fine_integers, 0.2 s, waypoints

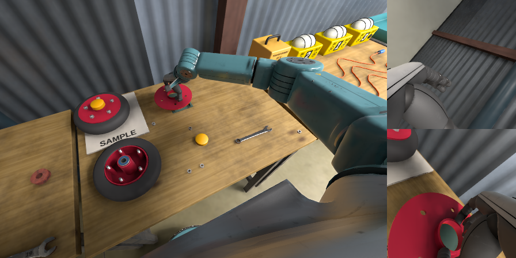R 640 -174 65, 0 0 -100, 98 19 0, 28, tips 17 18 108, 16 77 108, 7 45 63. L 434 438 631, 100 -9 2, -8 -96 -26, 96, tips 15 12 123, 21 -106 124, 4 -106 125. Base. Head -25 54. Camera 134 -31 535, 53 -25 -81, -42 -91 0
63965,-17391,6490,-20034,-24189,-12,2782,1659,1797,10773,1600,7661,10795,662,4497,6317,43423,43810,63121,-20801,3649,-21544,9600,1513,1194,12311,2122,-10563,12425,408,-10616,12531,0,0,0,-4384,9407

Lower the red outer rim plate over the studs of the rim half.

61510,-14558,8846,-18328,-25513,16,1267,1784,3732,10134,1919,5741,10085,663,4507,6291,43400,43824,63096,-20807,3646,-21542,9600,1512,1192,12311,2122,-10561,12426,408,-10614,12531,-3,-16,-1,-4380,9407
